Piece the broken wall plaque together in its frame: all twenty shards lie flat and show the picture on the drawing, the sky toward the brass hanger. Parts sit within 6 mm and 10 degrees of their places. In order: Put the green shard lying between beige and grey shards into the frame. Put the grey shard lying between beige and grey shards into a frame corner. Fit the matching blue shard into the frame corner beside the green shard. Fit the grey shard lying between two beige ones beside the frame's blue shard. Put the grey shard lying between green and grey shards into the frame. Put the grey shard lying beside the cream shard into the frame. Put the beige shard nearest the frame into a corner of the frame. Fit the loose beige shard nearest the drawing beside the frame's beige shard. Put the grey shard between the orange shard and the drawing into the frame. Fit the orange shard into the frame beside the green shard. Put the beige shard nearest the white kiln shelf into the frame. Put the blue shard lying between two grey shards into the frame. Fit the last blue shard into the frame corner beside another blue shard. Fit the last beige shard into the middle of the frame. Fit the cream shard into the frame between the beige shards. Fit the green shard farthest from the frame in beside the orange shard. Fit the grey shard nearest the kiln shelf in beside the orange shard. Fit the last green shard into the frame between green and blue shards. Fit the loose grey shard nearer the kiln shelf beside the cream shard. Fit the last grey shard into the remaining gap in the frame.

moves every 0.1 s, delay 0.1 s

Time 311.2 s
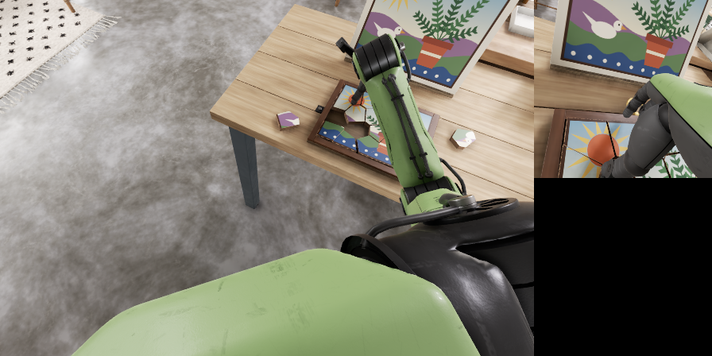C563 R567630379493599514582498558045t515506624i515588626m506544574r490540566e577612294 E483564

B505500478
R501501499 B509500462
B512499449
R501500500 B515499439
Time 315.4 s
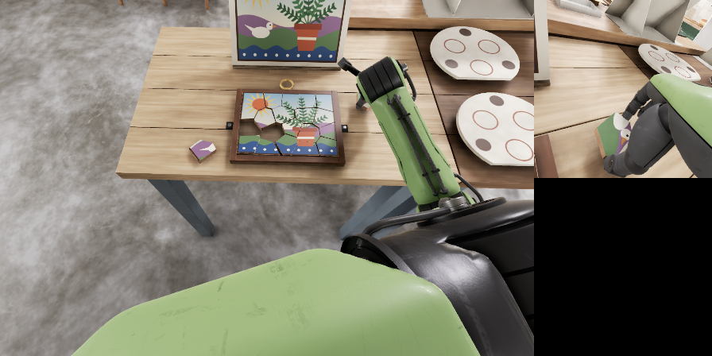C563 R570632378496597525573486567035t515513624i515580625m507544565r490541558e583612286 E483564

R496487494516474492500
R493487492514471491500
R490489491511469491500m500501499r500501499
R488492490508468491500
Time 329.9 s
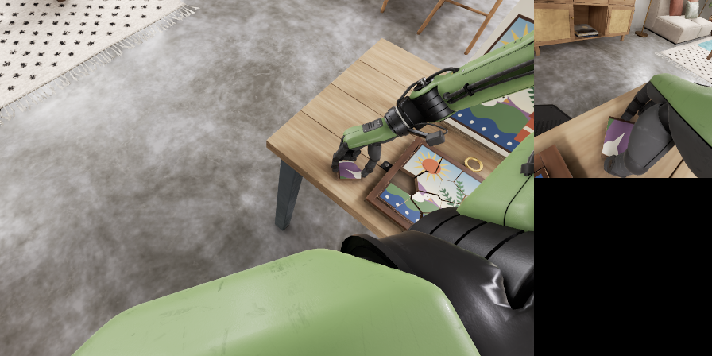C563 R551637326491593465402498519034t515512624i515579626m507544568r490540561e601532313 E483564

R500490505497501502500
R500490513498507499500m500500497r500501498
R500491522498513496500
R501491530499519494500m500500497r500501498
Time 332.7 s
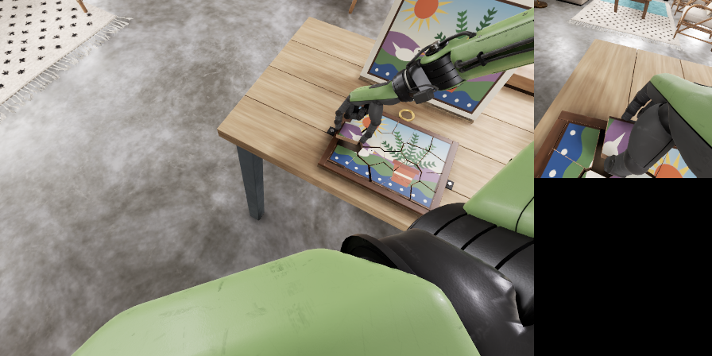C563 R552629348484593467422508562034t515512625i515579625m507544563r490542556e601526311 E483564

hold
R502503496498500501500
R505505491497500502500
R504506493
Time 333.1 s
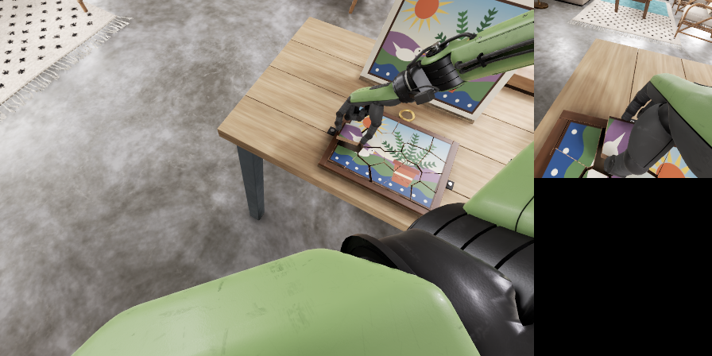C563 R553630346483592465422509562034t515512625i515579625m507544563r490542556e601526311 E483564

R502504497500500500500
R499503499501500498500
R499503500502500498500
R499503500502500498500
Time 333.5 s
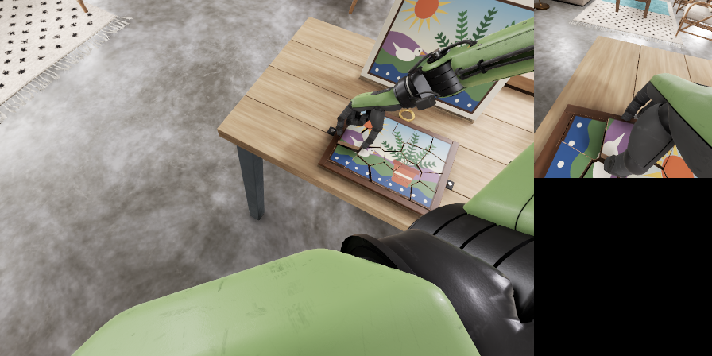C563 R553631345483592465422509562034t515512625i515579625m507544563r490542556e602528310 E483564

R500503499501500498500
R500502499
hold
hold
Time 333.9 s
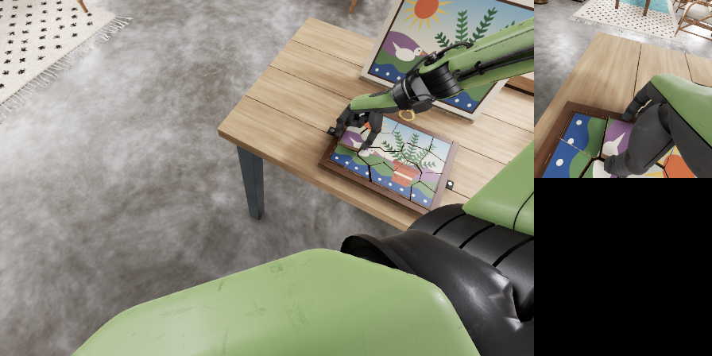C563 R553633345485593467422510562034t515512625i515579625m507544563r490542556e602528311 E483564

R500500500501500500500
R500501500t501510499i501491499m500501500r500501500
Rt500503500i500497500r500501500
Rt500499500i500501500m500499500r500499500
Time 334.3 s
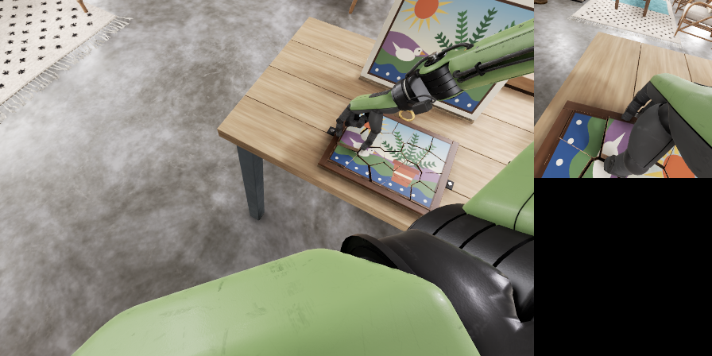C563 R553633345485593467422509562035t515512625i515579625m507545563r490543556e602528311 E483564

Rt500498500i500502500m500499500r500499500
Rt500497500i500504500
hold
Ri500504500
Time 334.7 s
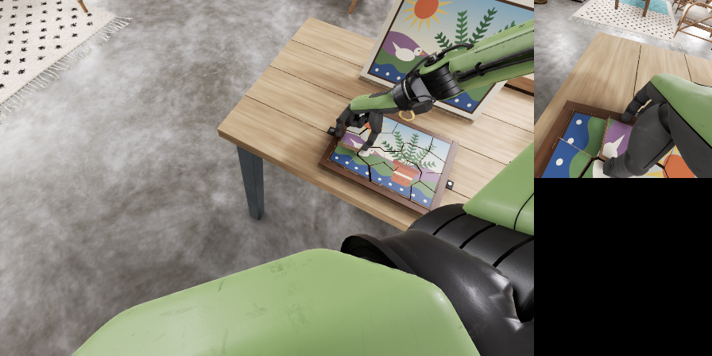C563 R553633345485593468422509562038t515508625i515579625m507544563r490542556e602528311 E483564

Rt500501500
Ri499504500
R499500500
R499497500499499501500i499504500
R500492501498498503500
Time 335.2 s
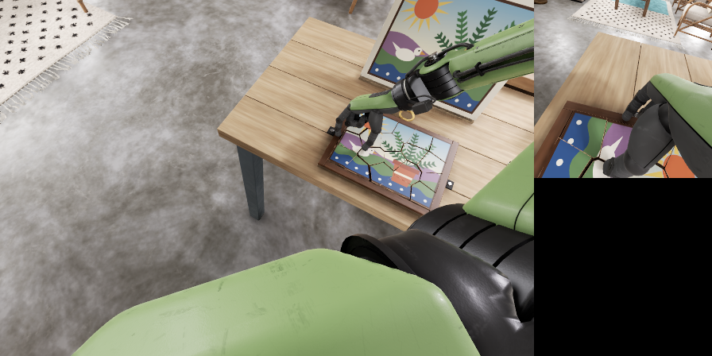C563 R553633345485593467422509562040t515509625i515583625m507544563r490542556e602528311 E483564

R498483505497497504500i500501500m500500503r500499503
R496474508496497505500t500496500i500505500m500500506r500499505
R495466510495497506500t500487500i500513500m500500509r500498506
R495463510495497506500t501480499i501519499m500500506r500499506
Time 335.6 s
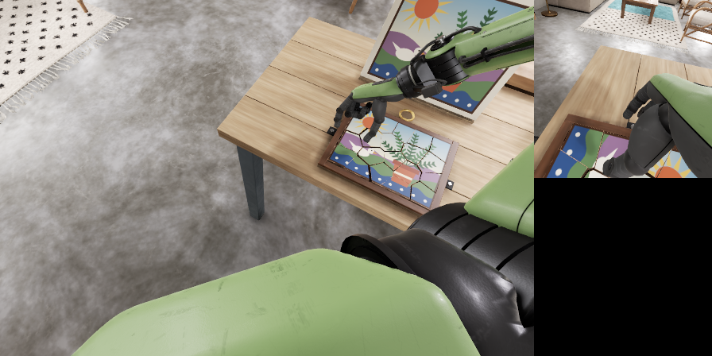C563 R552624347480591462419507558044t515507625i514587625m507544567r490541560e601526310 E483564

R497469508496497504500i501515498m500500505r500500505
R498478505497498503500t500491498
R499489502
Ri500503499m500500501r500500501
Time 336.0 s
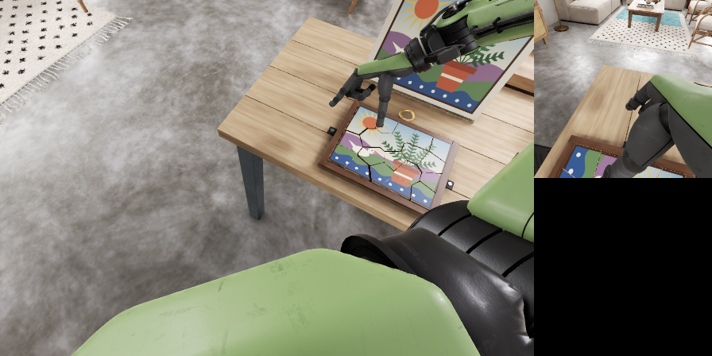C563 R551613350477587457417505555069t515489623i515602625m507543573r490541565e600521310 E483564

hold
hold
hold
hold
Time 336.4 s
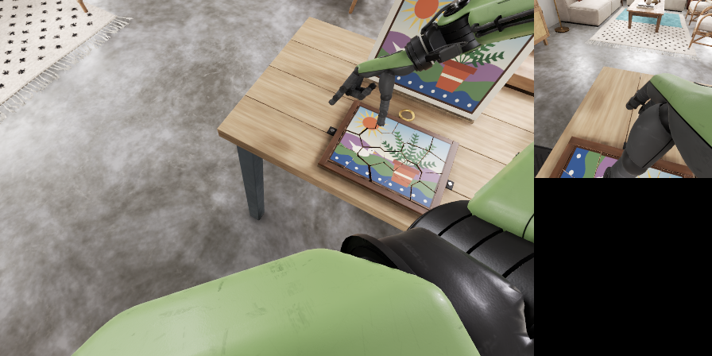C563 R551612350477587457417505555071t515488623i515604624m507543574r490540566e600521310 E483564

hold
hold
hold
hold
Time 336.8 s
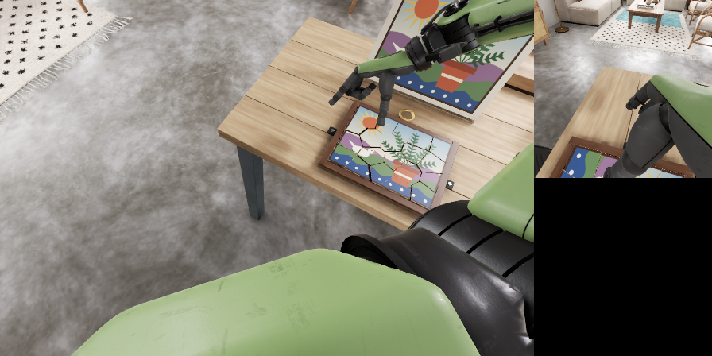C563 R551613350477587457417505555071t515488623i515604624m507543574r490540566e600521310 E483564

hold
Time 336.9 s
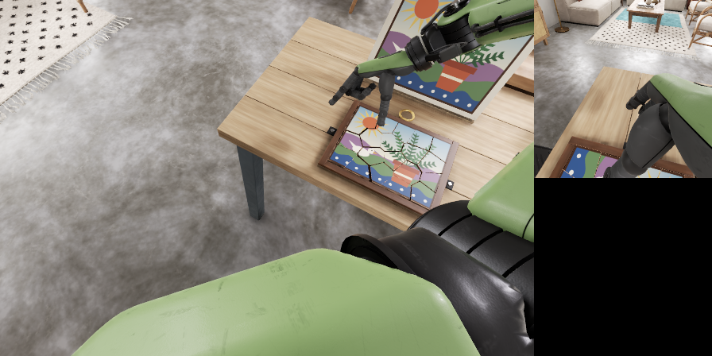C563 R551613350477587457417505555071t515488623i515604624m507543574r490540566e600521310 E483564

hold
hold
hold
hold
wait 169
done
